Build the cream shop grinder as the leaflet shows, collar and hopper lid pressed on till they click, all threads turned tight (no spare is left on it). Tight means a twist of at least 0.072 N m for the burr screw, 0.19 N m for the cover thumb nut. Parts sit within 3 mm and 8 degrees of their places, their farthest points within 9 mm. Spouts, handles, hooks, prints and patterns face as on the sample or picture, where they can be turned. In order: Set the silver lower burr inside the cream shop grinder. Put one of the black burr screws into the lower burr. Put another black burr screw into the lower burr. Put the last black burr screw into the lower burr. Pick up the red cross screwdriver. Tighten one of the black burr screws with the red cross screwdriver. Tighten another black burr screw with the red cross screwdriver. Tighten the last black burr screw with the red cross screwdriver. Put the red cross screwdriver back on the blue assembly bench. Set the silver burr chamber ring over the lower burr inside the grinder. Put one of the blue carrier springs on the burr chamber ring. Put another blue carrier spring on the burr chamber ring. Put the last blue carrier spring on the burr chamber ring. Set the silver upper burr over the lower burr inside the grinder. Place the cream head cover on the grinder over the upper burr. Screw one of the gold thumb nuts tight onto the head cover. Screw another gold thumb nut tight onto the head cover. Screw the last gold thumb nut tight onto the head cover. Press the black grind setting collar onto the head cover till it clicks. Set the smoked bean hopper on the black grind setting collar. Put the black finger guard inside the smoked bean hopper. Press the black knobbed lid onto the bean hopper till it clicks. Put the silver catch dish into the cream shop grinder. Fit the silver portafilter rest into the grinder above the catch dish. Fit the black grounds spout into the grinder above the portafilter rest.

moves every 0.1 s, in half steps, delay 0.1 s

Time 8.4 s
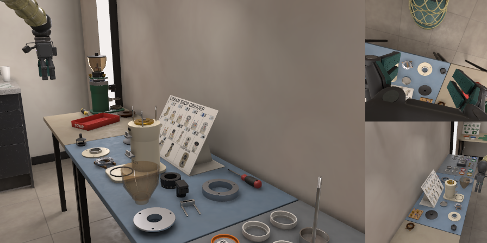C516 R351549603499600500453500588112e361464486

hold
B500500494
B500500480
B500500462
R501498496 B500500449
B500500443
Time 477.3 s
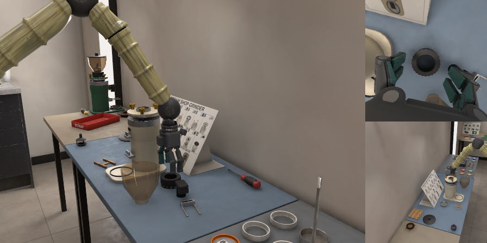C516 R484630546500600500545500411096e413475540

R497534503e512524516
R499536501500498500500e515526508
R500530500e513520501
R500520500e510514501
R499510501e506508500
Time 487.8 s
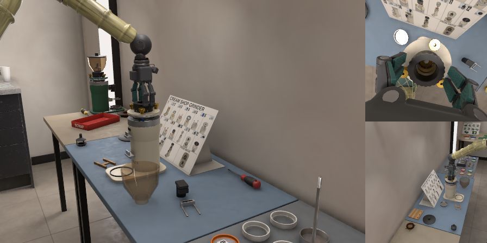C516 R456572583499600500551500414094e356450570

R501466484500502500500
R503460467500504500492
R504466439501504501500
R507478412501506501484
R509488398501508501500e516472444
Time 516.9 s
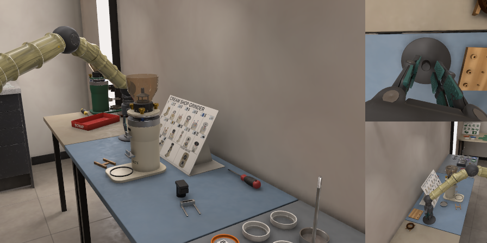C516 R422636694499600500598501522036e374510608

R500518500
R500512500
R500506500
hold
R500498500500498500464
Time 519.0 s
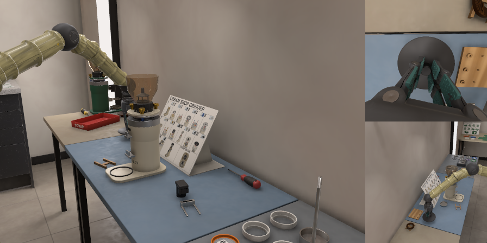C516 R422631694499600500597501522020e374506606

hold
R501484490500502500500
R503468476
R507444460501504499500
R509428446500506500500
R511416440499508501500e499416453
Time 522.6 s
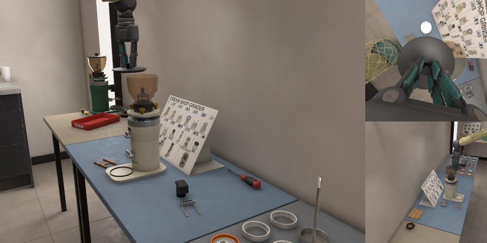C516 R443532584500600500598500479020e353427519

hold
R504500501
R514502499
R527504500
R535506500
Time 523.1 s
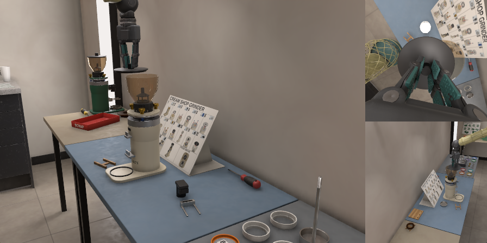C516 R445533584500600500598500479020e354428520

R540506498
R538506500501500501500
R528508499
R520510499
R508508500
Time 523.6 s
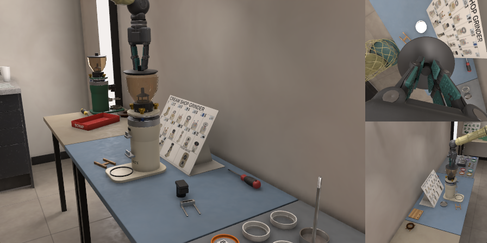C516 R455535583499600501598501479020e362431521

R501504501
R499504501e503502497
R499506499e504502496
R499508499e504502498
R499510501e503502503
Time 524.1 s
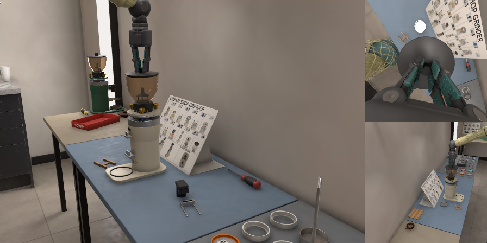C516 R456537583499600501598501479020e364432521

R499510501e503502503
R497506500e501500501
R499504499500500500500e503500500
R500504500
hold
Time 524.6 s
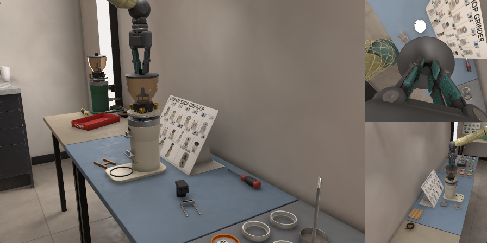C516 R456538583499600500598501479020e365432522

hold
R500508500
R500510500
R500516500
R500522500
R500528500
R500534500
R500536500
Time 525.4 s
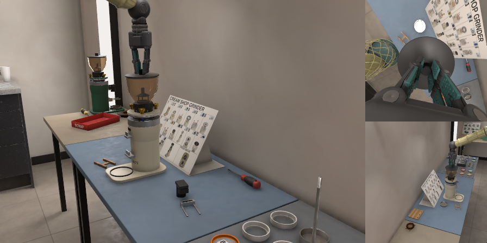C516 R456539583500600501598500479020e365432522

R500536500
R500538500
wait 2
R500532500
R500528500
R500518500
R500510500
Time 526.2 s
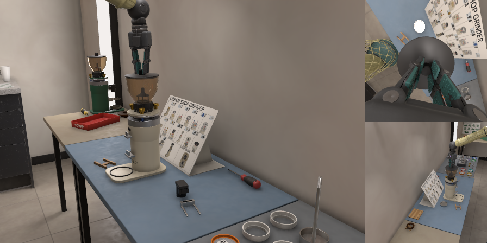C516 R456539583500600501598500479020e364432522

R500504500
R500500500499500501515
hold
hold
hold
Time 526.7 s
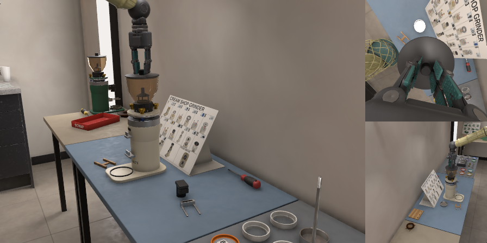C516 R456539583500600500598500479030e364432523

hold
hold
R499488501
R499474501e497498489
R497454500
R499440499
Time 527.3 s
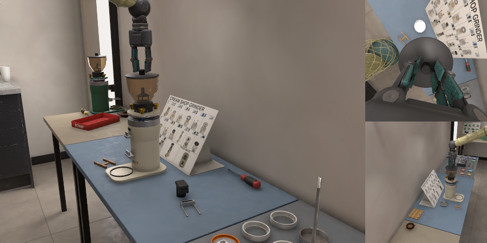C516 R456536583499600500598501479036e364432522

R499444501
R499460501
R500478500
hold
R500500500
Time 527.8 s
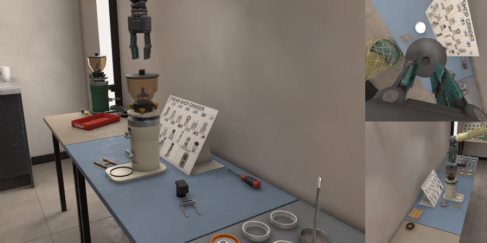C516 R456524583500600500598501479035e360430520

hold
hold
hold
B500500496
B500500485
B500500469
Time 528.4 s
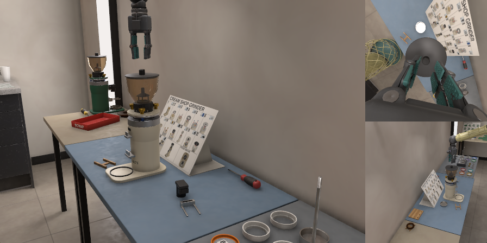C516 R456524583499600500598501479035e360430520

R500498494 B500500454
R501498493 B500500443
B500500435
R499500499 B500500433
B500500435
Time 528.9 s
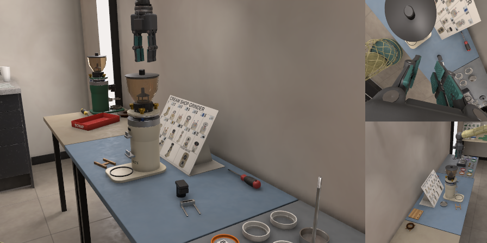C516 R464524545499600500592501461035e358430502

B500500440
B500500450
B500500463
R500500506 B500500479
hold
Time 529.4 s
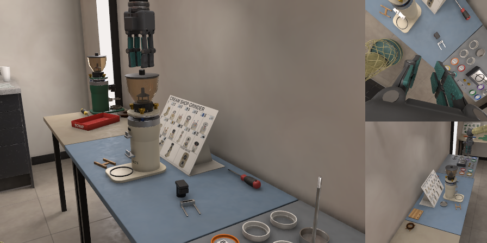C516 R465524505499600501583501444035e352430482

R499500507
hold
hold
hold
hold
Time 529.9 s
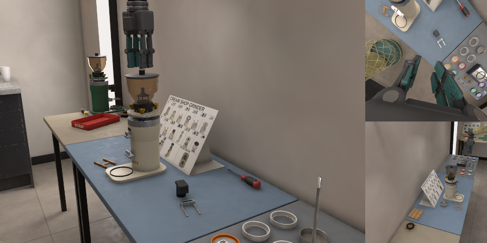C516 R465524501500600501581501442035e352430481

hold
R495510514500496500500
R487526529500492500500
R476544551500486500500
R465556568500482500500e497500519
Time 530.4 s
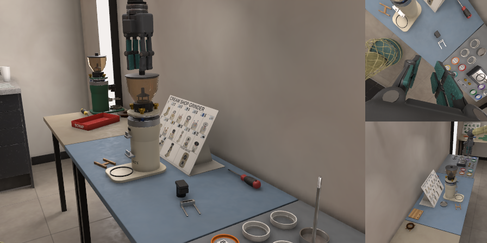C516 R464527504499600501583501444035e352430482

R454562574500480500500e495498520
R447564571500478500500e492498520
R441566568500478500500e491498522
R441564565500480500497e492500520
R439564564501480501500
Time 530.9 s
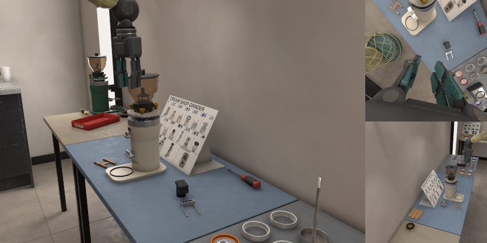C516 R451544523499600500592500462035e350430489

R437566564501480501500
R435566563501480499500
R435566563501480499500e503504527
R435566563501480501500e508506527
R438566562501480501500e510510533
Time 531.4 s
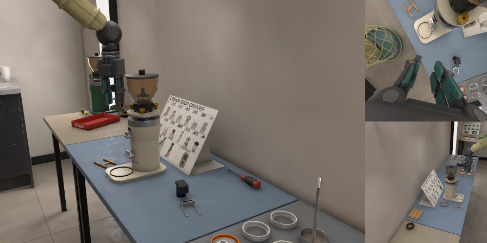C516 R433563541500600500598500480032e349430497

R439566567501480501500e513512539
R441566568501480501497e516516545
R447566571500480500500e519520550
R454566574500478500500e524526554
R463566580501478501500
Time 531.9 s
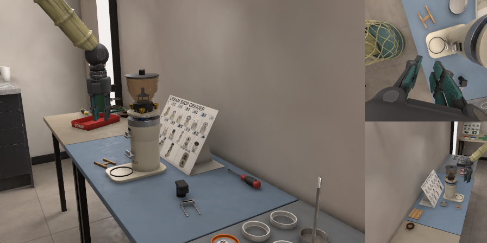C516 R417582559500600499600500499030e353435510

R471566582501478501500
R483566587501478501500
R496566588503478500500
R508566586501478499500
R521566584501480499497e550564561
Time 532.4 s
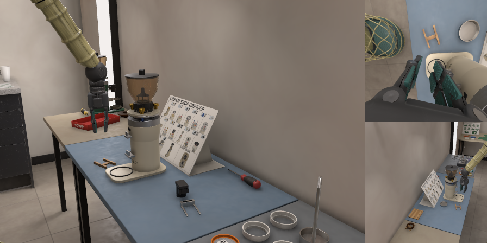C516 R410600582499600499598501521029e361446530

R532566583501482501500
R542568582501484501500
R550568575501484499500
R552564571501486499500
R556562567501488499500
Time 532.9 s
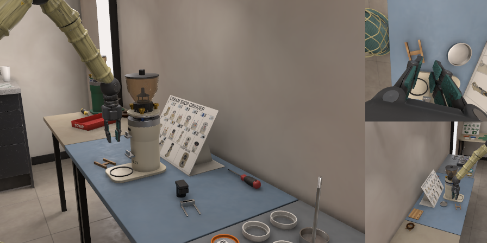C516 R418617603498600499593502536026e375466547

R557560560501488499500e547580532
R545546543501492499500
R531528528501496499500
R516510512
hold
